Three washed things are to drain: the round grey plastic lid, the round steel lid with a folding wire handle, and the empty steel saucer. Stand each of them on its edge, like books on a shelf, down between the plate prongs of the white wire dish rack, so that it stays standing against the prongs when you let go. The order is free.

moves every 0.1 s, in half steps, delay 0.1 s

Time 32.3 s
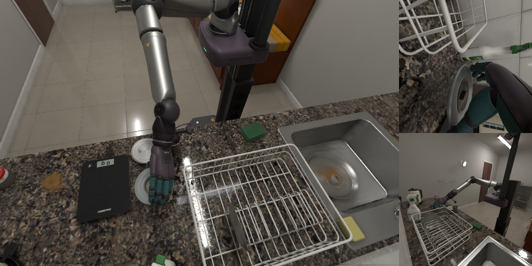C555 R473643302452582469546493411096t516478618i521616619m504612621r488608621l472606601e463565419

R563392499504500460500t499505501i500487505e506448513
R577404497506500458500e498480512
R592418496507500456500e495506503
R600430493507500455500e499516494
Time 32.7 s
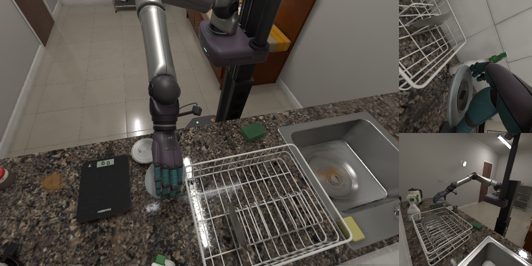C555 R485625302473592471543485411096t515479618i522616619m504612621r488608621l472606601e465552422

R608446492507500455500e502526484
R613456491509500457500e510526475
R615466489508500459500e515528470
R617474489508498461500
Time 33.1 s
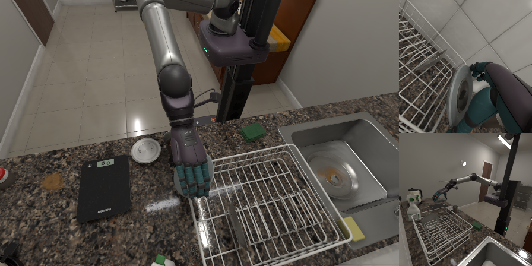C555 R506616300500597476538478410096t515479618i522616619m504612621r488608621l472606601e465555420

R619482488506498462500
R621492488508498463500t500503501i498487505
R619498486508498463500
R619502486507498465500e533548456
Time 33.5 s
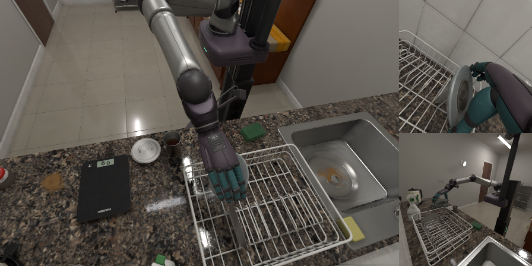C555 R528613297523595481533474409096t515479618i522616619m504612621r488608621l472606601e470559413

R619506486505498464500
R620512484505498466500
R618516483505498466500
R618522483505496468500
